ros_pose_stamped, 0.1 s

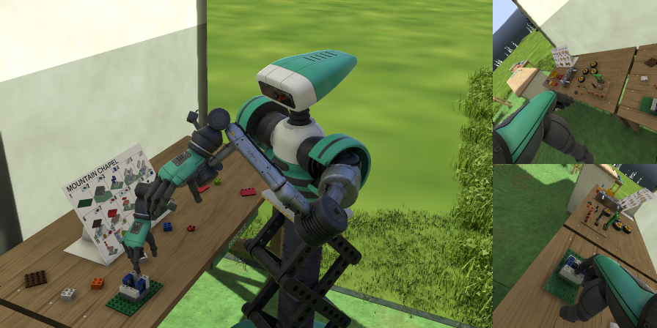R 522 -79 866, -16 5 -99, 83 54 -11, 47, tips 15 3 124, 15 87 125, 7 44 74, -10 40 66, -22 39 59. L 540 230 1240, 0 0 -100, -100 0 0, 96, tips 15 12 123, 21 -106 124, 4 -106 125, -13 -107 122, -28 -104 102. Base. Camera 889 1122 1798, -47 -77 -43, -86 50 3
right_pose: {position: {x: 0.5220, y: -0.0790, z: 0.8662}, orientation: {x: -0.477, y: -0.875, z: 0.017, w: 0.082}}
right_gripper: {position: 0.0469}
right_thumb: {thumb_x: 0.0150, thumb_y: 0.0034, thumb_z: 0.1243}
right_index: {index_x: 0.0147, index_y: 0.0872, index_z: 0.1251}
right_middle: {middle_x: 0.0066, middle_y: 0.0435, middle_z: 0.0741}
right_ring: {ring_x: -0.0098, ring_y: 0.0404, ring_z: 0.0661}
right_little: {little_x: -0.0216, little_y: 0.0387, little_z: 0.0594}
left_pose: {position: {x: 0.5396, y: 0.2300, z: 1.2400}, orientation: {x: -0.707, y: 0.707, z: -0.003, w: 0.000}}
left_gripper: {position: 0.0960}
left_thumb: {thumb_x: 0.0151, thumb_y: 0.0120, thumb_z: 0.1231}
left_index: {index_x: 0.0211, index_y: -0.1057, index_z: 0.1242}
left_middle: {middle_x: 0.0040, middle_y: -0.1062, middle_z: 0.1253}
left_ring: {ring_x: -0.0125, ring_y: -0.1069, ring_z: 0.1215}
left_little: {little_x: -0.0281, little_y: -0.1044, little_z: 0.1022}
base: {forward: 0.0000, left: 0.0000, turn_left: 0.000}

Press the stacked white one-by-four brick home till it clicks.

right_pose: {position: {x: 0.5158, y: -0.0839, z: 0.8480}, orientation: {x: -0.477, y: -0.872, z: 0.041, w: 0.097}}
right_gripper: {position: 0.0507}
right_thumb: {thumb_x: 0.0146, thumb_y: 0.0037, thumb_z: 0.1248}
right_index: {index_x: 0.0159, index_y: 0.0951, index_z: 0.1252}
right_middle: {middle_x: 0.0066, middle_y: 0.0436, middle_z: 0.0742}
right_ring: {ring_x: -0.0098, ring_y: 0.0405, ring_z: 0.0662}
right_little: {little_x: -0.0214, little_y: 0.0384, little_z: 0.0593}
left_pose: {position: {x: 0.5434, y: 0.2298, z: 1.2388}, orientation: {x: -0.707, y: 0.707, z: -0.002, w: -0.001}}
base: {forward: 0.0001, left: 0.0000, turn_left: 0.000}
